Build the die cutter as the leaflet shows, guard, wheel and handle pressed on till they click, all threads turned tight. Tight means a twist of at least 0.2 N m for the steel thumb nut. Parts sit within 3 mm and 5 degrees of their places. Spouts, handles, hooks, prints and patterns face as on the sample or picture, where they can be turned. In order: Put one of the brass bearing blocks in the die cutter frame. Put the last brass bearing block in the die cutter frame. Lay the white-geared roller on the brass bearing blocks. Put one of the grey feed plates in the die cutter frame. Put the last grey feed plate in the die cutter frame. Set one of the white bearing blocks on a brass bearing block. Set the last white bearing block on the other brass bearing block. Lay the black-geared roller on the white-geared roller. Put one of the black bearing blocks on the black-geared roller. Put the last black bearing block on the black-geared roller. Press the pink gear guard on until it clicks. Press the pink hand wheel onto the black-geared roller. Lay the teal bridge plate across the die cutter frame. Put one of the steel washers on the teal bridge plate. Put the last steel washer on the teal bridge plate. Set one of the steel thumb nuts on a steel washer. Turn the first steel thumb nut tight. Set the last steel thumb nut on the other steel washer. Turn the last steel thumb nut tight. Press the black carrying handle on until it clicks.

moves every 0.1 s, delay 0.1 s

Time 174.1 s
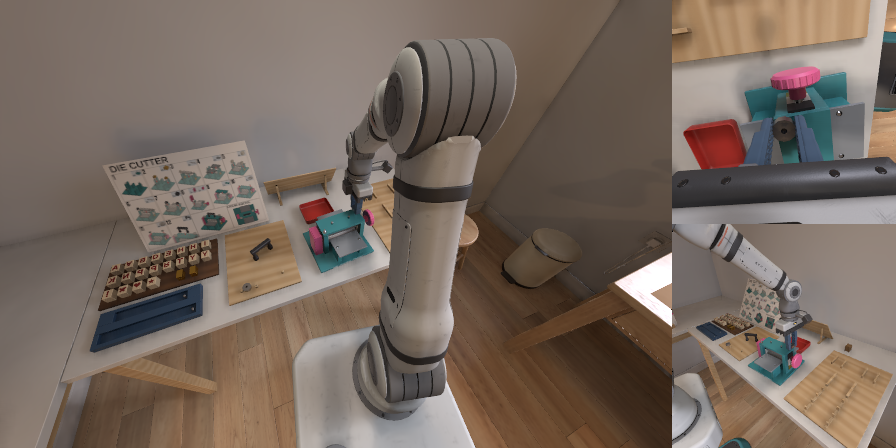C550 R520636379499600500512500401023e530524304

R499500501500557500500
R500500501500557500500
R500500501500557500500
R500500501500557500500
R500500501500557500500
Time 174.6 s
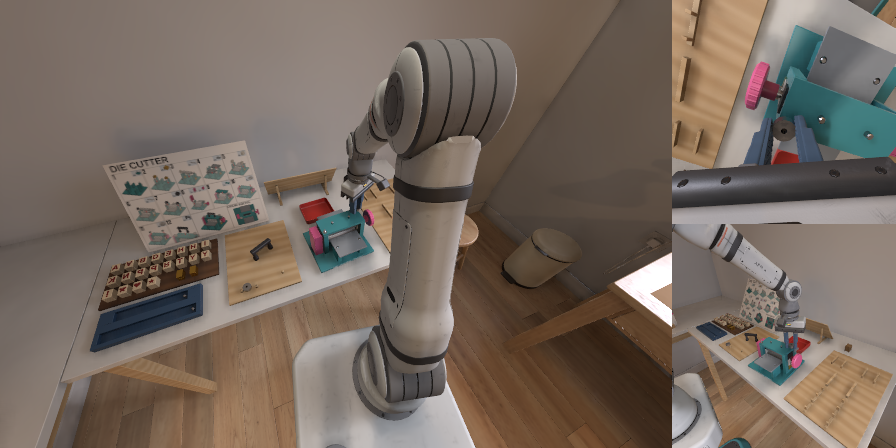C550 R520636379499600500421499439023e530524304

R500500501500557500500
R500500501500557500500
R500500501500557500500
R501500501500557500500
R501500501500556500500
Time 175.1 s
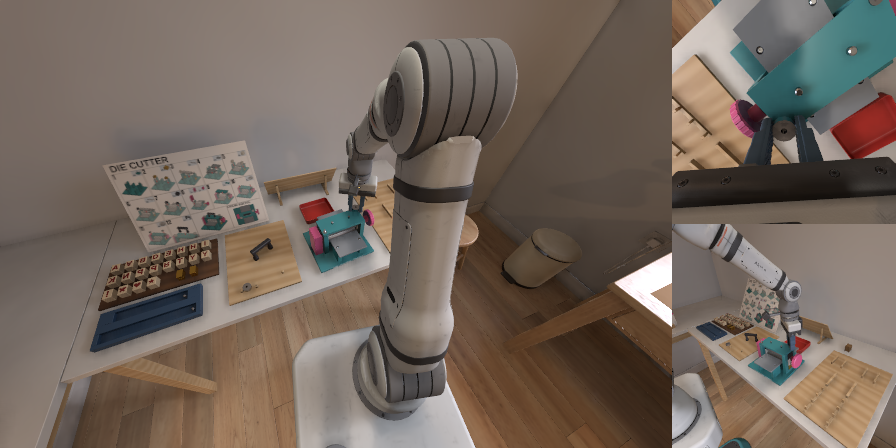C550 R520636379499600500411499545023e530524304

R501500501500556500500
R501500501499557500500
R501500501499557500500
R501500500500557500500
R501500500500557499500
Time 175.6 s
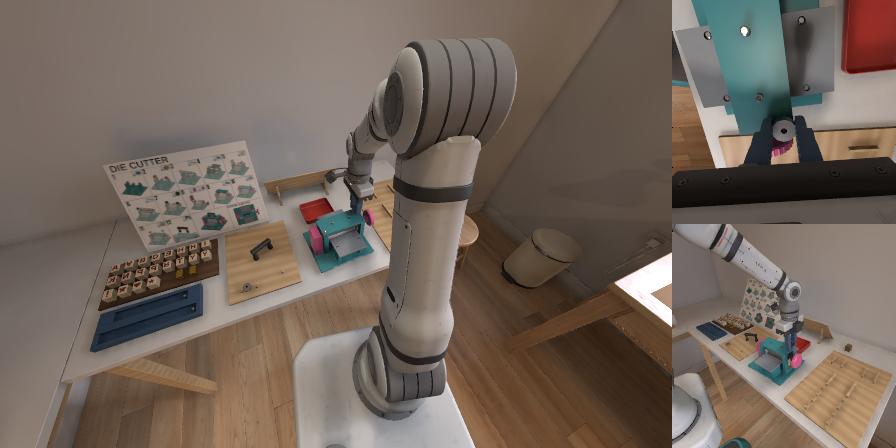C550 R520636379499600500482500598023e530524304

R501500500500557499500
R501500500500557499500
R501500500500557500500
R501500500500554500500
R501500500500535500500
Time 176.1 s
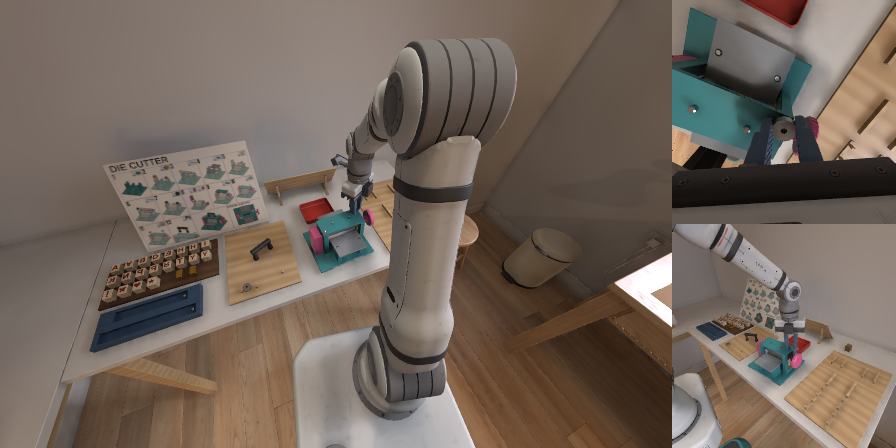C550 R520636379499600500574501567023e530524304

R500500500500515500500
R500500500
hold
R500500500500501500510
hold
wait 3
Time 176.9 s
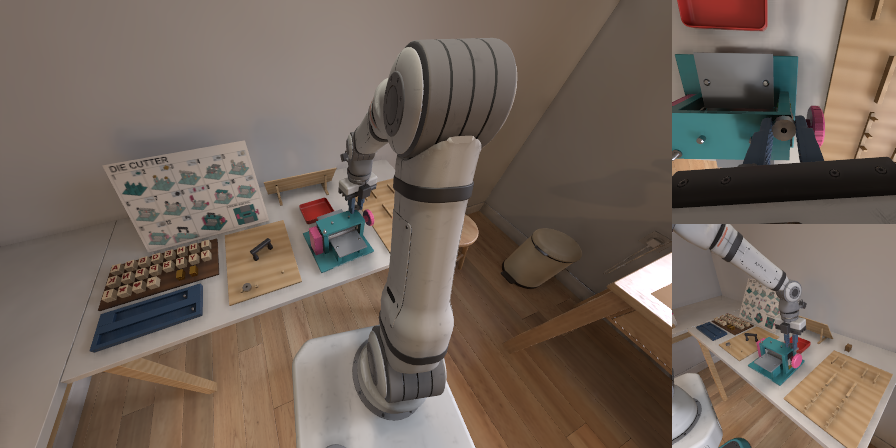C550 R520636379499600500586501551024e530524304

hold
hold
hold
R500498500
R500487500500498500500
R498476499500495500500
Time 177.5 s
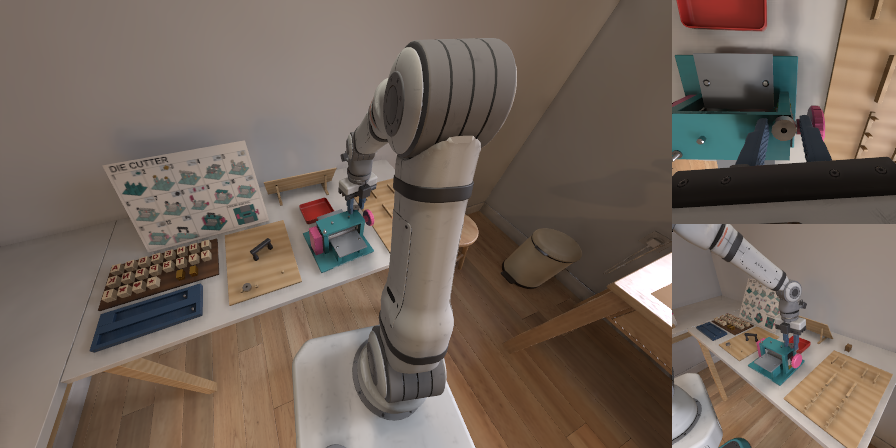C550 R520635379499600500586501550034e530523303

R492473494500488500500
R484477489500483500506
R473488482500481500500
R465498476500481500500
R459507472500480500500
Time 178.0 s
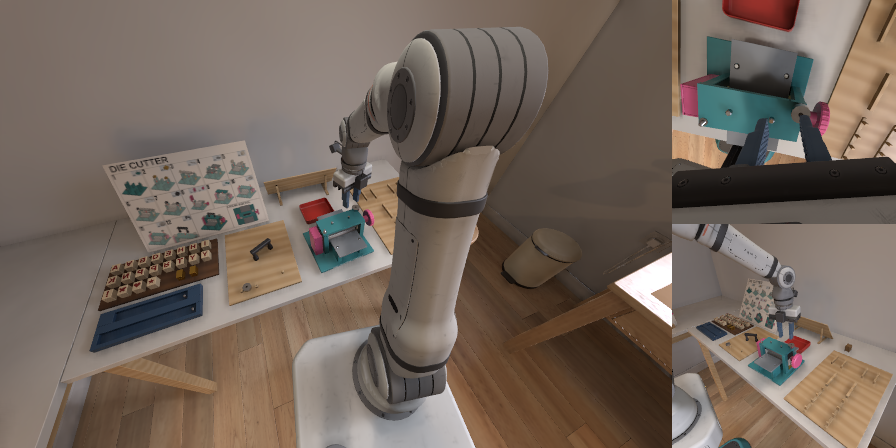C550 R512625374499600500571501571040e528520294

R457511471500480500500
R457512470500480500500
R457512470499480500500
R457513471499480501500
R457513471499480501500
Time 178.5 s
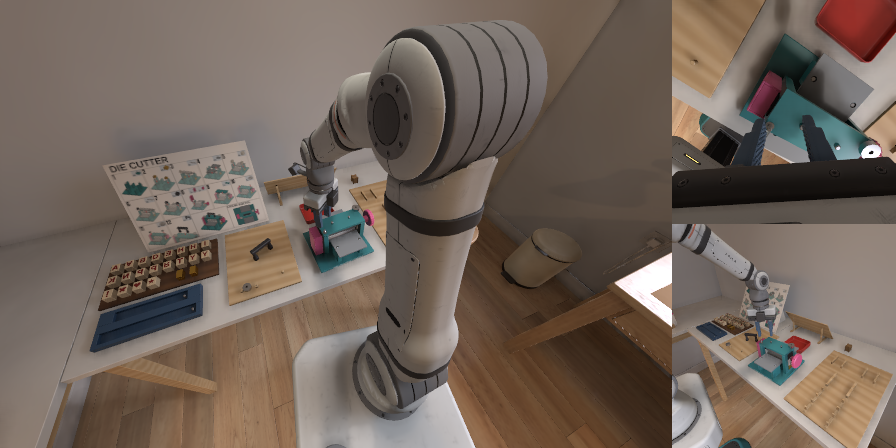C550 R487632357500600500537500593040e523520289

R457513471500481501500
R456513470500481501500
R456513471500480500500
R457513471499480500500
R457513471499480501500
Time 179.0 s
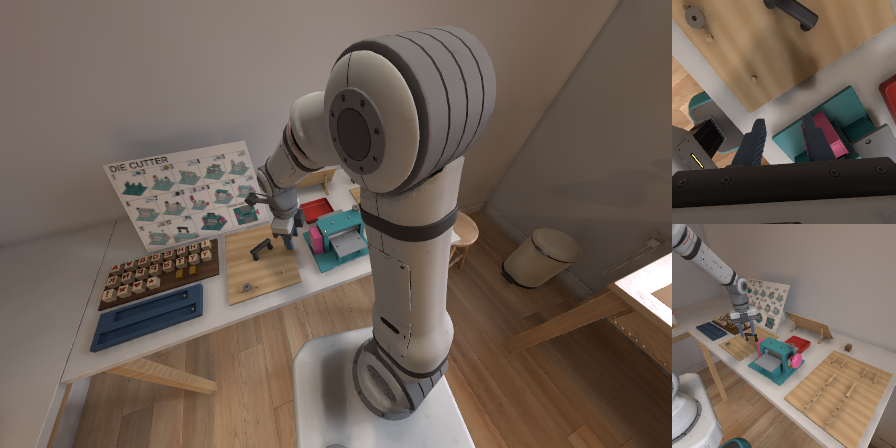C550 R467638343500600500506500600040e514521289

R457513471500481501500
R456513470500481501500
R455514471500481501500
R459517473499481500500
R465521476499481500500
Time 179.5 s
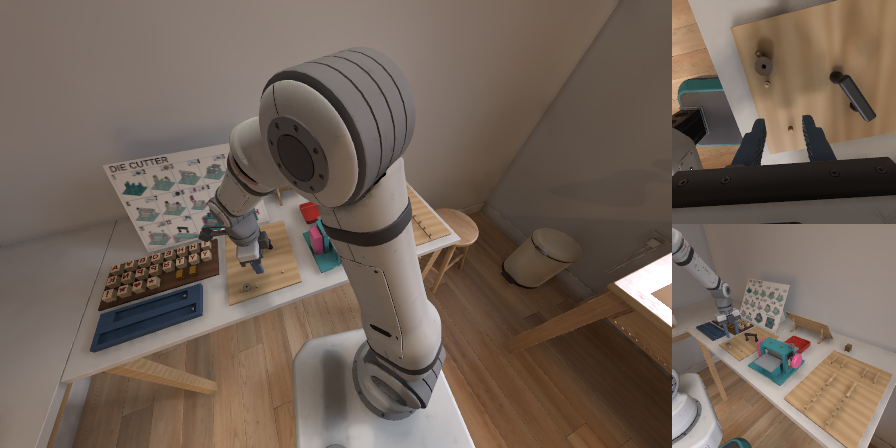C550 R444645327500600500471500596040e500525289

R476524484499483501500
R488523492500487501500
R496514498500493501500
R499505500
hold
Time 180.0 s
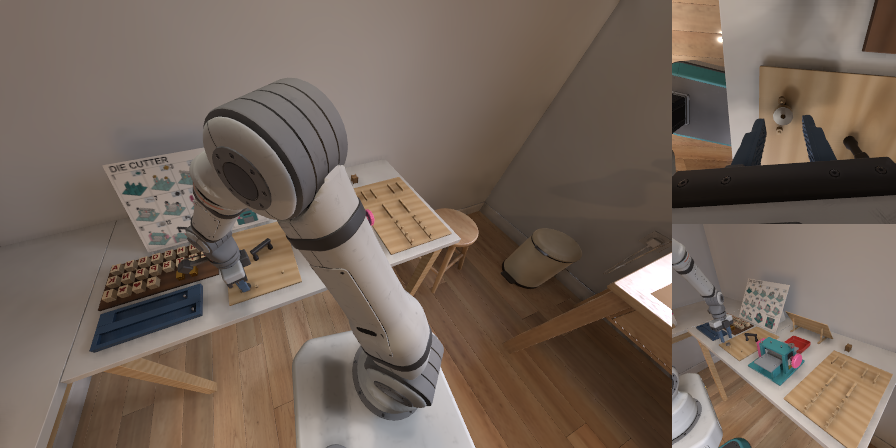C550 R436655321500600499450500587040e492529290

hold
R501509500
R503518499
R502521499
R501517500
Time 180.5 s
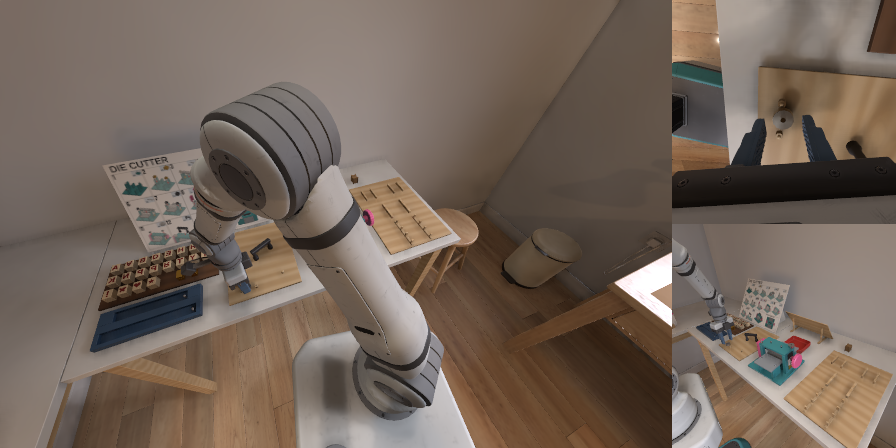C550 R436660321500600499450501587040e489531292

R500510500
hold
hold
R500499500500499500460
hold
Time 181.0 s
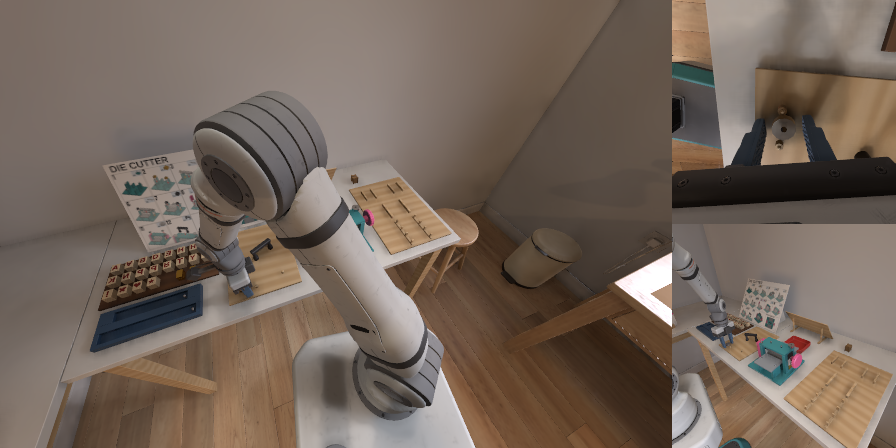C550 R436663321500600499449501586036e488532293

R500500500500500500500
hold
hold
hold
R501499500500499500500
R501493500500495500500
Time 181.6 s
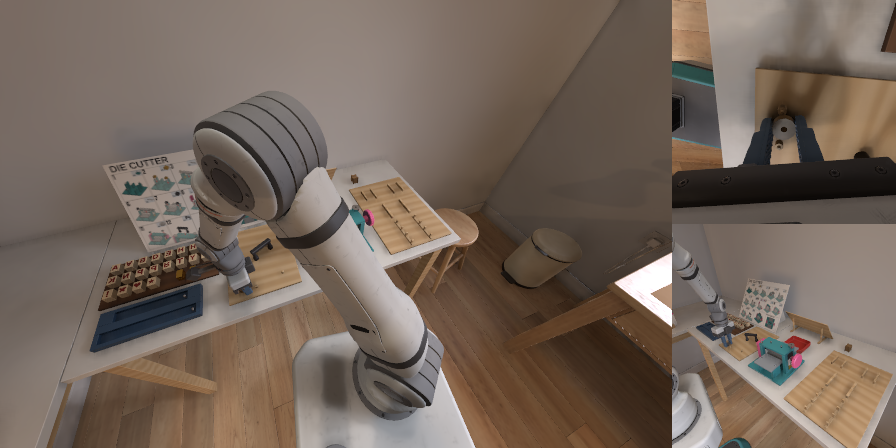C550 R436663321500600499449501586024e488532293

R501487500500491500500
R503484502500486500500
R505485503500482500500
R508486505500481500500
R511486506500481500500
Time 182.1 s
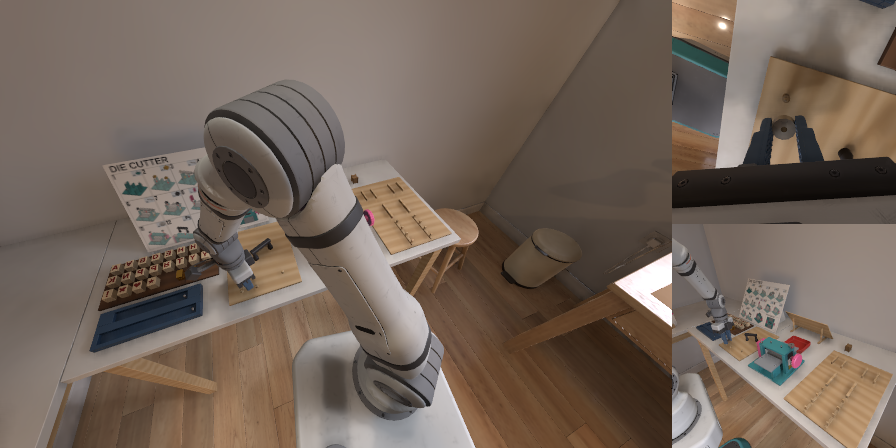C550 R439655323500600499426500568024e493529291

R514487508500481500500
R517487510500480500500
R520487511500481500500
R521487512500481500500
R520488512500481499500
